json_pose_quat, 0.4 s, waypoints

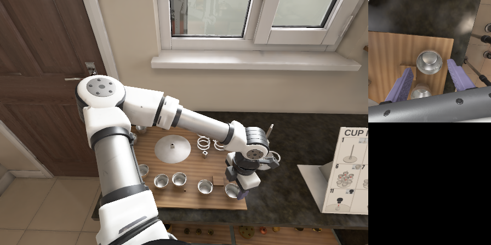R 482 -261 77, 1 0 -100, -100 -3 -1, 64. Base. Head -15 43. Camera 250 -22 636, 71 -19 -68, -26 -97 0
{"arm": {"position": [0.482, -0.261, 0.077], "rotation": [0.002, -0.717, 0.697, -0.003], "gripper": 0.064}, "base": [0.000, 0.000, 0.000], "head": [-0.263, 0.749]}

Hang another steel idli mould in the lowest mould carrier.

{"arm": {"position": [0.484, -0.260, 0.050]}}
